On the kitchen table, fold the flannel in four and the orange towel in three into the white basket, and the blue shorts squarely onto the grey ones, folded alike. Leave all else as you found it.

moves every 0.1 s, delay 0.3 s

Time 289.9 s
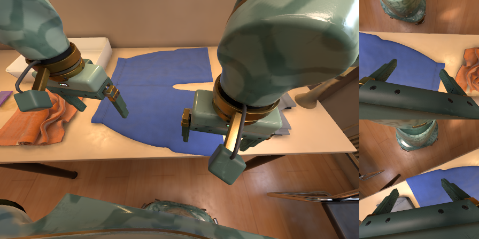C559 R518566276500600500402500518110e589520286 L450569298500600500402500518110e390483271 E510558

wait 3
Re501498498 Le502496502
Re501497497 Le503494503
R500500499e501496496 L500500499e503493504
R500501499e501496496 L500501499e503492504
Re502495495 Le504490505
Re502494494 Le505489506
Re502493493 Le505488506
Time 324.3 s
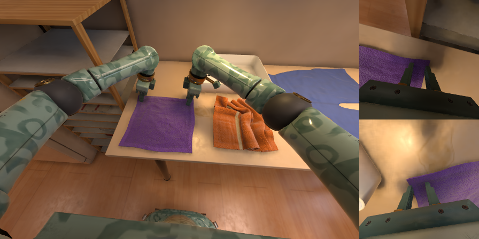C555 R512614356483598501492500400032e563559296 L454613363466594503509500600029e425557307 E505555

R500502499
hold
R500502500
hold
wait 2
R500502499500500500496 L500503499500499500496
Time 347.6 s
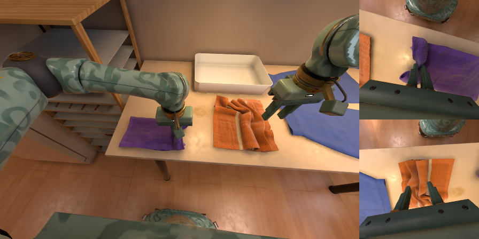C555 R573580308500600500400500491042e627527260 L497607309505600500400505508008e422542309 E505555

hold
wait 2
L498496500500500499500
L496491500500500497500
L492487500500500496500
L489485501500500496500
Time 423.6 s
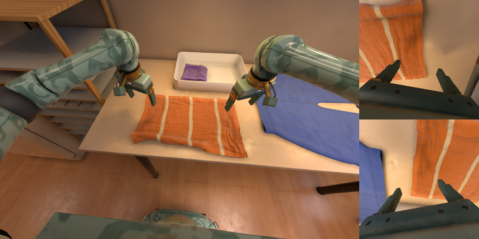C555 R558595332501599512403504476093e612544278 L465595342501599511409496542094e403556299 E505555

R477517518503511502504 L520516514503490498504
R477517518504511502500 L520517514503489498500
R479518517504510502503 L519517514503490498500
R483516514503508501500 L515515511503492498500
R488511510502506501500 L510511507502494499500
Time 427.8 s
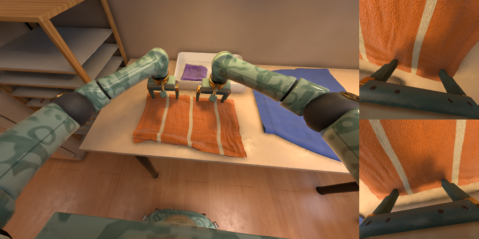C555 R539614358502598520400501509110e585555293 L484613364502598521400500509108e428565304 E505555

R500500500
R500501500
R500501502 L500501501
R500501504 L501502503
R501501505 L501502505
R501501505 L501501505
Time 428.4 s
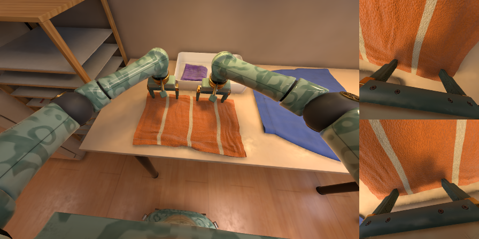C555 R539615358503598520400501509110e585555293 L484613364502598521400500509108e428565305 E505555

R500501505 L500501505
R500501505 L500502505
R500501506 L500502505
R500501506 L501501505
R500501506 L501501505
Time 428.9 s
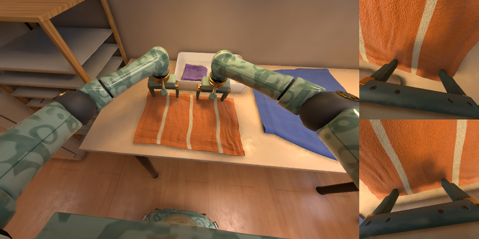C555 R539615361503598520400501510110e583555293 L484613367502598521400500509108e430565305 E505555

R500501505 L500502505
R500501504 L500502504
hold
hold
hold
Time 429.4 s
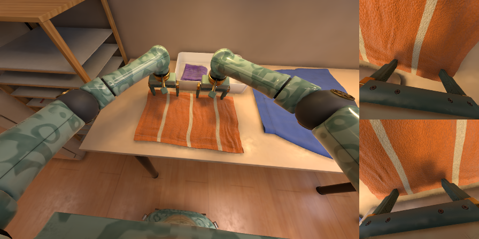C555 R539615364503598520400501510110e580555294 L484613369501598521400500509108e432564306 E505555

R500493497501500501492 L499494496500501499495
R499485493501500501490 L497485492499501499490
R497476490501500500490 L494476486499501499490
R495472488502500500483 L491473480499500499486
R494477489 L489479475498500500500
R494485491500501501493 L489486472497500500493
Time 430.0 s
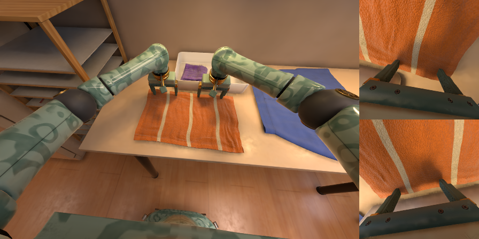C555 R539612362502598521400500510100e582554293 L484610367502598520400500510098e431563305 E505555

R493490493500501500500 L488491468
R492490494501500500493 L486492465497500501492
R490491494 L486493462
R490493495500500500493 L487494462497500500493
R488496496 L489496461497500500500
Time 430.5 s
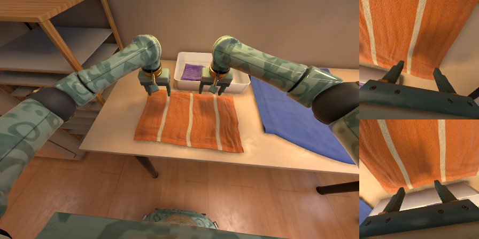C555 R536602358502597523401500511076e586549294 L478601354503598518401501510077e417560304 E505555

R486497496500500500495 L491497461497500501495
R483498497501500500500 L495498461496500501500
R480498498501500500495 L499499460496500500496
R475499500 L503500459496500500500e493498497
R469499500501500500496 L506500458496500501495e498498500
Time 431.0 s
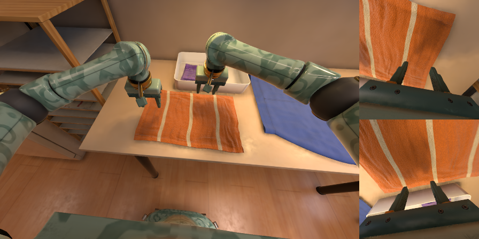C555 R530599355502597524401500511057e583547295 L471598334502599514401501510057e404557299 E505555

R465500500 L509500459496500501500
R463500501 L511499463497500500500
R463500502 L513500468497500500500
R464500502 L514501474
R464503502 L517503479498500500500
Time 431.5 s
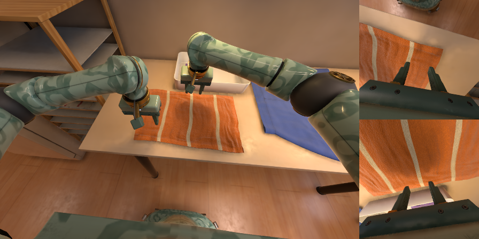C555 R515598356502597525401500511048e571546298 L473598313501600508400500510048e401555298 E505555

R464505502501500500497 L518505483
R470505502501500500497 L516505488e516506506
R479504502 L512503493e513506504
R489502501 L507502497
hold
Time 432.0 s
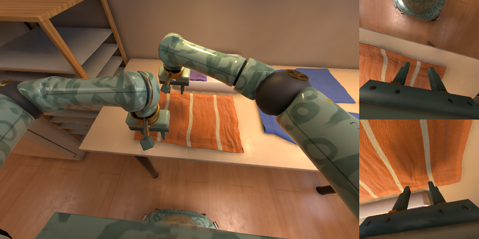C555 R495599357503597525401500511045e551546298 L480600300501600505400500510048e408554302 E505555

hold
L500499499
hold
hold
hold
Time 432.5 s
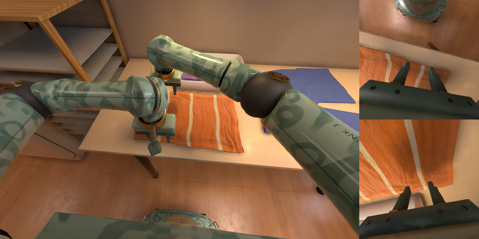C555 R490600358503597526401500511045e544546297 L484601298501600505400501510048e411556303 E505555

R501499500
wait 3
B501502500
B504508500
B509517499
B513525498
